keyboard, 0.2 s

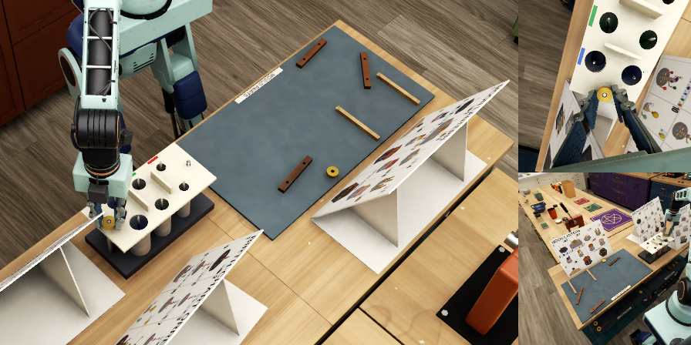R -171 1397 879, 0 100 0, 99 0 -13, 27. Base. Camera 1539, 7 81 58, 100 -9 0

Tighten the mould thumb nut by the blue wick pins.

> e12 x6
